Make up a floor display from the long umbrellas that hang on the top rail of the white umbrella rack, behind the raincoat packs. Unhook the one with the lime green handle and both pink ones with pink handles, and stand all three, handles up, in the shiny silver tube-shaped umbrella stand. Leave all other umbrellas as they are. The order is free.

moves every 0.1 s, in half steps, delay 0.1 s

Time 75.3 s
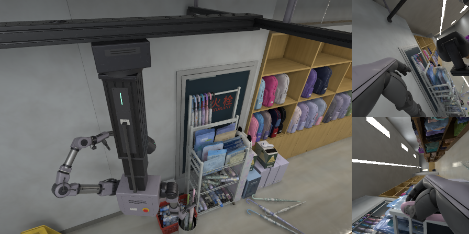C533 R545936557506428569600504495008t515534624i521558625m505557625r489552622l471553610e498901499 L385739529549581531450556433096t515512623i526395624m505394625r484394622l460398603e318771450

R502542500e500542504 L500542500e500542500
R502542500e500544496 L500542500e502542500
R500540502e500542498 L502542500e500542500
R500540500e500544494 L500542500e502540500
R500540502e500542494 L500538500e502538500
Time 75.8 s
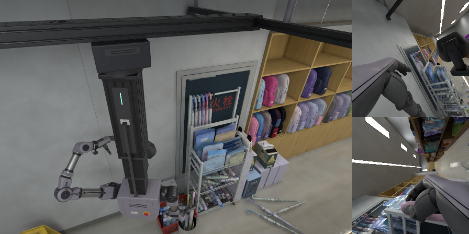C533 R545947557506428569600504495008t515534624i521558625m505557625r489552622l471553610e498912499 L385750529549581531450556433096t515512623i526395624m505394625r484394622l460398603e318782450

R500542502e500542498 L500540500e502540500
R500542502e500544494 L500542500e502542500
R500536500e499546476 L500538500e504538498
R502530500e500548458 L500530500e510532496
R502522498e499536468 L500522500e508524498
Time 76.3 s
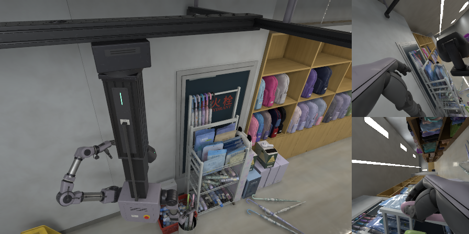C533 R545957557506428569600504495008t515534624i521558625m505557625r489552622l471553610e498924495 L385760529549581531450556433096t515512623i526395624m505394625r484394622l460398603e319792449

R500514500e500522490 L500516500e504516500
R500508502e500508502 L500510502e500508500
Re500504504
hold
hold
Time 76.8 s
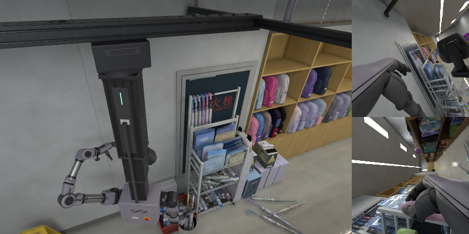C533 R545960557506428569600504495008t515534624i521558625m505557625r489552622l471553610e498926493 L385763529549581531450556433096t515512623i526395624m505394625r484394622l460398603e319794449

R500502500t503516495i499487495m500494497
Rt500502500i500499500m500499500
R500502500t500499500i500501500m500501500r500501500l500501500
R500502500
Rt500500499i500501499m500501499r500502500l500502500
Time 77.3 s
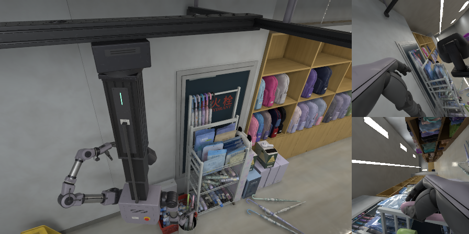C533 R545960557506428569600504495012t515532624i522560626m505559626r489553622l471554610e498926494 L385763529549581531450556433096t515512623i526395624m505394625r484394622l460398603e319794449

Ri500501500r500502500
Rt500497500i500504500m500505500r500505500l499505500
Rt500493500i501508500m500508500r499508499l498510500
R500502494i501506500r499507499l498508500
R499504486t500497500i500502500r499509500l499506500
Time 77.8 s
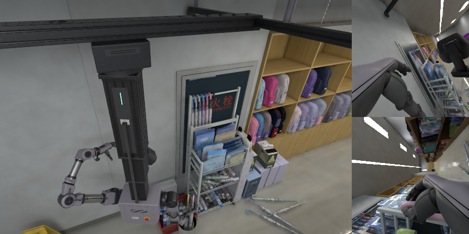C533 R545960557506428569600504495024t515527624i522566625m505565625r488559621l469562610e498926494 L385763529549581531450556433096t515512623i526395624m505394625r484394622l460398603e319794449

R499504476t500501500m500501500l499505500
R497502466t500501501
R498496452
R498486444
R500460452
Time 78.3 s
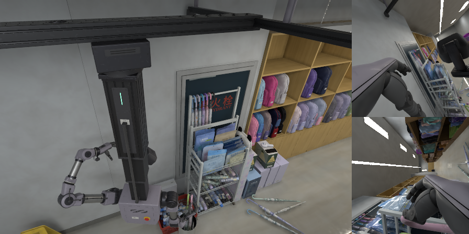C533 R544960548506428569600504495026t515526625i522567625m505567625r487567622l468568610e497927480 L385763529549581531450556433096t515512623i526395624m505394625r484394622l460398603e319794449

R499432468
R499410482
R496398490
R494390498
R492388504500496498500
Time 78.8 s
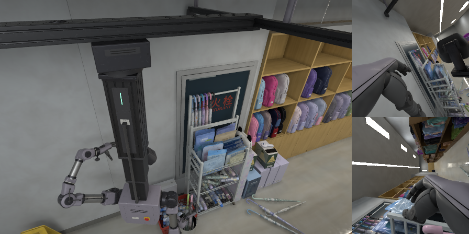C533 R544939542506428569600504495026t515526625i522566625m505567625r487567622l468568610e498922453 L385763529549581531450556433096t515512623i526395624m505394625r484394622l460398603e319794449

R489388514500494498500
R487390524500492498500
R485392533498490498500
R482396539498488498500
R478402545496486498500
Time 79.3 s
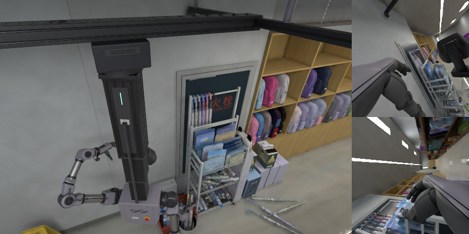C533 R541911547501429570600503501026t515526625i522566625m505567625r487567622l468568610e503916442 L385763529549581531450556433096t515512623i526395624m505394625r484394622l460398603e319794449

R476404555496484498500
R474410561496482498500
R473414567496482496500
R473418573496482496500
R471424577494480496500
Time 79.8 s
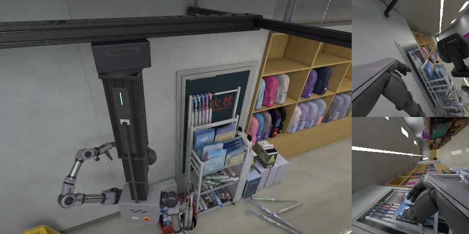C533 R533886563489431572599501516026t515526625i522566625m505567625r487567622l468568610e512917447 L385763529549581531450556433096t515512623i526395624m505394625r484394622l460398603e319794449

R469428581494480498500
R469432583494480498500
R471444577496482496500
R475454567496484496500
R482468553496488498500
